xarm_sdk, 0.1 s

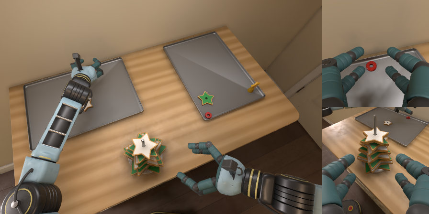R 391 65 179, 27 83 -48, 95 -31 0, 64, tips 19 -40 131, 19 40 131, -19 43 131, -19 -43 131. L 759 467 79, 87 20 -45, 23 -97 1, 35, tips 19 26 131, 19 -26 131, -19 -26 131, -19 26 131. Base. Camera 302 151 668, 45 1 -89, 9 -100 4
right.set_servo_cartesian([391.2, 64.9, 179.2, -180.0, -61.3, 71.7])
right.set_gripper_position(485)
right.move_thumb(18.6, -40.0, 131.0)
right.move_index(18.6, 39.9, 131.0)
right.move_middle(-18.6, 42.8, 131.0)
right.move_ring(-18.6, -42.8, 131.1)
left.set_servo_cartesian([759.0, 467.0, 79.1, 179.2, -63.1, 13.9])
left.set_gripper_position(267)
left.move_thumb(18.6, 25.8, 131.1)
left.move_index(18.6, -25.5, 131.0)
left.move_middle(-18.6, -25.9, 131.0)
left.move_ring(-18.6, 25.9, 131.1)
base.move(0.0, 0.0, 0.0)

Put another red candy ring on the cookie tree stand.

right.set_servo_cartesian([391.4, 64.6, 179.1, -179.9, -61.4, 71.7])
right.set_gripper_position(487)
right.move_thumb(18.6, -40.2, 131.0)
right.move_index(18.6, 40.2, 131.0)
right.move_middle(-18.6, 42.9, 131.0)
right.move_ring(-18.6, -43.1, 131.7)
left.set_servo_cartesian([782.6, 480.7, 70.8, 180.4, -63.8, 19.8])
left.set_gripper_position(266)
left.move_thumb(18.6, 25.3, 131.2)
left.move_index(18.6, -25.7, 131.1)
left.move_middle(-18.6, -25.7, 131.5)
left.move_ring(-18.6, 26.1, 131.2)
